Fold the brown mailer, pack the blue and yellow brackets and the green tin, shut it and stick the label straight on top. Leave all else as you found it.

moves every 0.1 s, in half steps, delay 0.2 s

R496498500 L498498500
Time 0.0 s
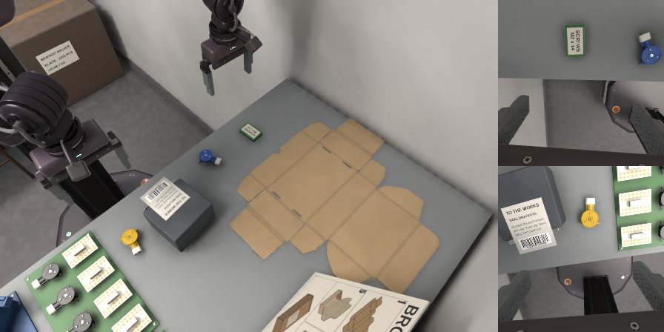C557 R424637330500600500424500435110e339614339 L484646409500600500424500435110e453555472

hold
L502500498498498498500
R498500500 L510504494494496496500
L520506489490492492500e486522504
L528510485488488490500e478536507
L534514481484486488500e476542503
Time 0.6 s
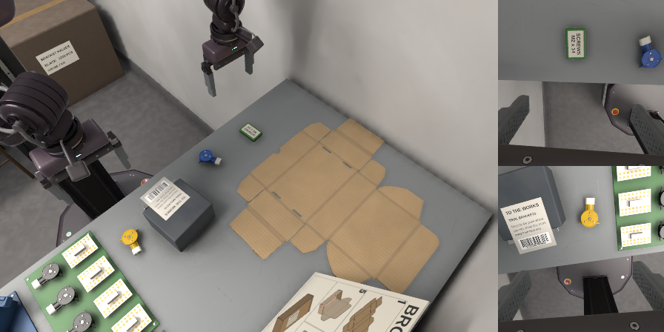C557 R424637330500600500424500435110e339614339 L486647408502600497425499433110e451558472

L539518475482484486500e472550501
L541522469480482487500e468562495
L543526459478480487500e468572485
L541530449478478487500e467578477
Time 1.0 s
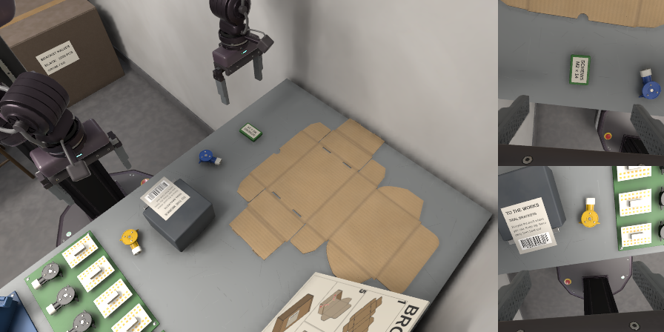C557 R424637330500600500424500435110e339614339 L495651403511598485433497426110e445569473

L538534435478478487500e467586465
L532536421478480489500e467590449
L524536405478480493500e470588435
L515532386478482495500e474586421
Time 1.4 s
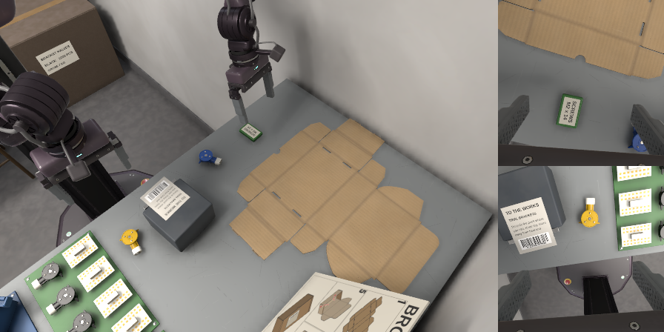C557 R424637330500600500424500435110e339614339 L504659391523593472445489417110e438587465

L505526368478484497500e478580407
L494516350480488499500e483570394
L486506340486494498500e487558384
L480498344498504496500e491546378
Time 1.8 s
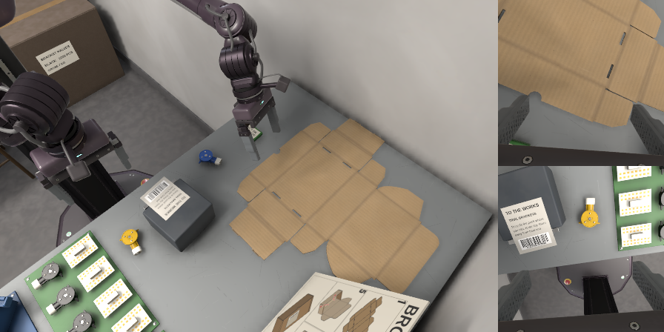C557 R424637330500600500424500435110e339614339 L507666364530587461456476413110e433604445

L474492363512516492500e493532382
L467486381520524489500e495518390
L459478393524526491500e495508398
L453472401522526495500e498500404
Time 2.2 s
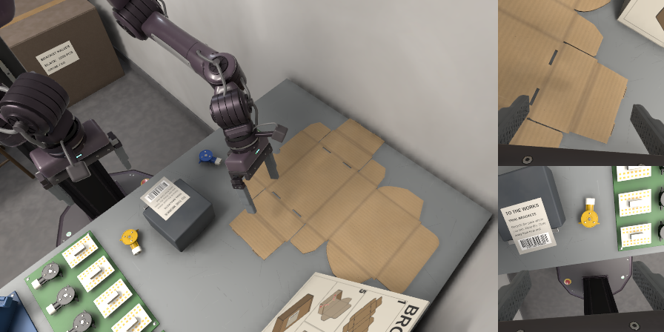C557 R424637330500600500424500435110e339614339 L502665329530588462447482417110e432612420

L452466411520526497500e498494412
L452464425518526500500e498490426
L456468439514522500500e498488438
L465472455510518500500e499488452
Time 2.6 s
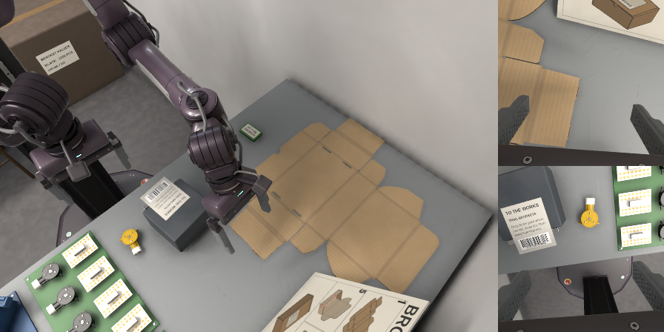C557 R424637330500600500424500435110e339614339 L493660311526592470433495426110e430611401

L473478469506512500500e499490466
L484486482504506500500e501494480
hold
hold
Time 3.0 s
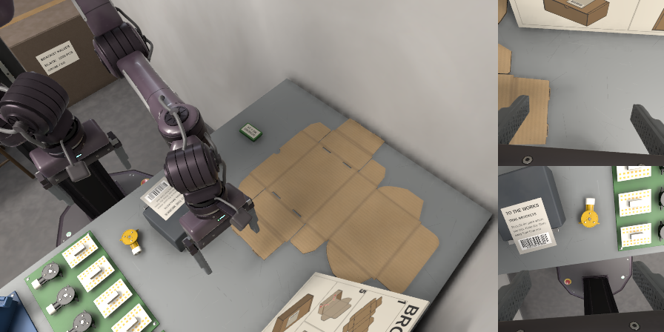C557 R424637330500600500424500435110e339614339 L487655302522594474425500434110e430610394

hold
hold
L496498500
L494496500
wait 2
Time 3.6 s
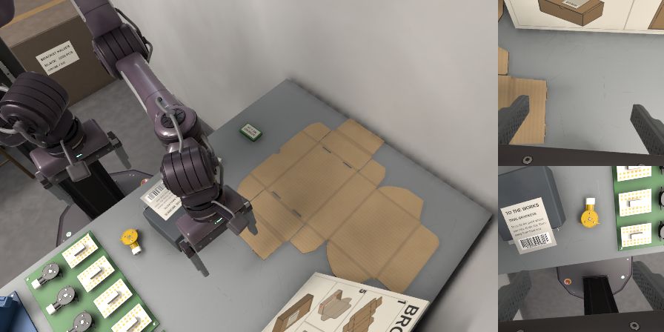C557 R424637330500600500424500435110e339614339 L486655301522594474424500434110e430610394

hold
hold
Re502498484
Re501498474
Re503498474
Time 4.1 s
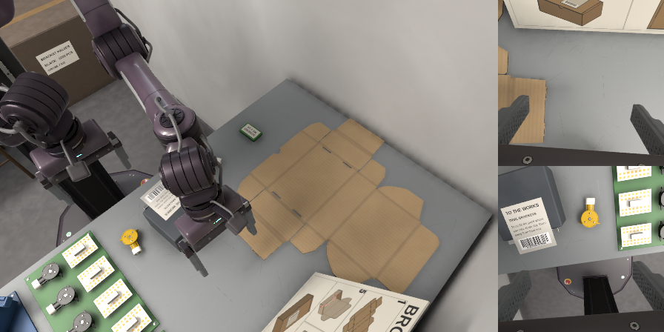C557 R424637330500600500424500435110e339614337 L486654301522594474424500434110e430610394

hold
hold
hold
B501501501
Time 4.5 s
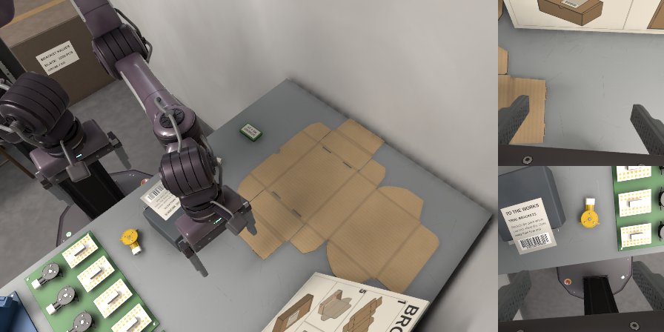C557 R424637330500600500424500435110e339614334 L486654301522594474424500434110e430610394

B505505505
B513513514
B522523523
B529531531
B535538537
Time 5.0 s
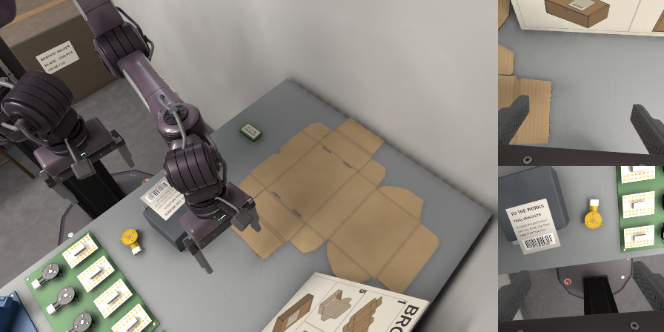C557 R429636332501600500426501433110e349614333 L492654304524594475426501432110e437610396

B539543542
B542546545
B542547547
B541546546
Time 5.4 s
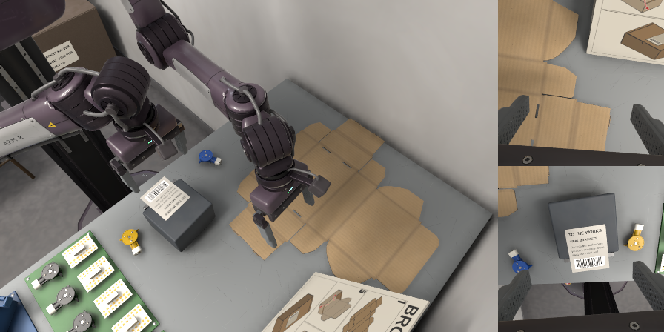C557 R461637341500600500434500425110e381614333 L527655321526594478435500424110e461610406

B538542542
B535538538
B529531532
B522523524
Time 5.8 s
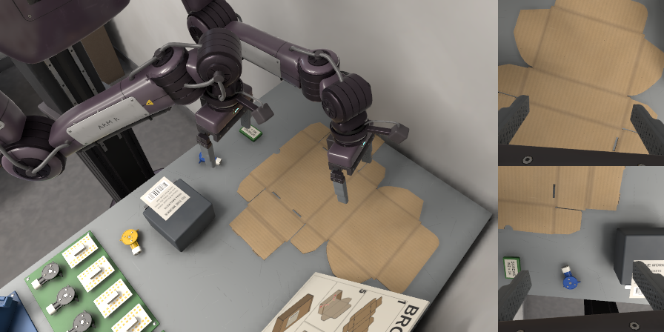C557 R493637356500600500445500417110e414614337 L561655346528594481446500416110e483610421

B514515515
hold
hold
hold
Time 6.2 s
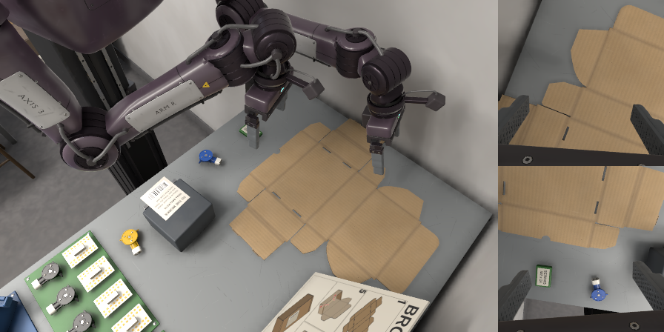C557 R508637365499600500451500413110e426614339 L576655359529594483451500413110e491610427

hold
hold
hold
hold
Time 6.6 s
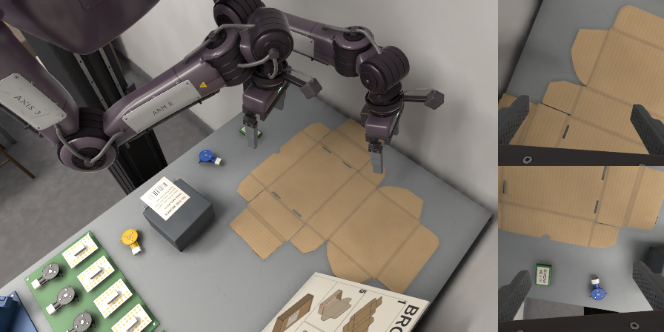C557 R506637364500600500450500413110e426614340 L575654358530594483451500413110e491610426

hold
hold
hold
E498500
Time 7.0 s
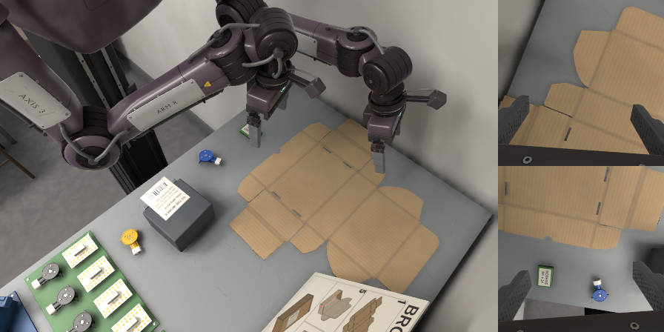C557 R507637365500600500450500413110e426614340 L576654359530594483451500413110e491610426

E482502
E453506
E419511
E392514
